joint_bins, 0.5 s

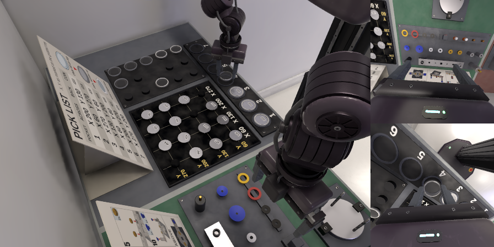R joints 51 64 -120 124 -35 -45 85, 174 -226 45, 0 0 -100, -70 71 0, 45. L joints 101 62 -117 113 -73 -1 139, 417 286 236, 0 0 -100, 0 100 0, 110. Torso joints 944. Base. Camera 658 396 742, -28 -55 -79, -88 47 -2

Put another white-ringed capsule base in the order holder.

122 121 127 115 140 130 121 91 128 128 128 128 128 128 128 255 128 128 128 128
